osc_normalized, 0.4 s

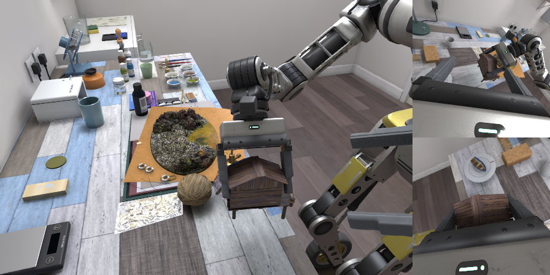R 501 122 161, 10 66 -74, 99 -15 0, 100. L 428 248 287, 72 -58 -39, -54 -81 21, 110. Camera 664 459 530, -18 -80 -57, -97 23 -2

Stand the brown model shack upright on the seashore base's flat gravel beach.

[0.305, -0.180, 0.383, 0.002, 0.003, -0.300, -0.75, 0.000, 0.000, 0.000, 0.000, 0.000, 0.000, -1.00]
